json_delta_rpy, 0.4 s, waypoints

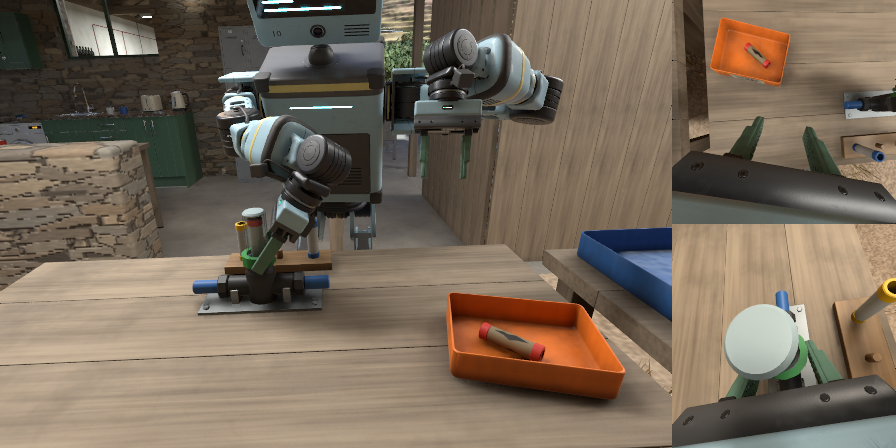R 624 -50 88, 13 -57 -81, -97 -23 0, 58. L 541 273 223, 38 -5 -92, -14 -99 -1, 55. Camera 1199 158 380, -92 -11 -36, -11 99 -3

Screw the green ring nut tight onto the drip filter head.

{"right": {"position": {"x": 0.3, "y": 0.2, "z": -0.8}, "rotation": {"roll": 0.4, "pitch": -0.3, "yaw": 0.3}, "grip": 0.65}, "left": {"position": {"x": 0.0, "y": 0.3, "z": -0.6}}}
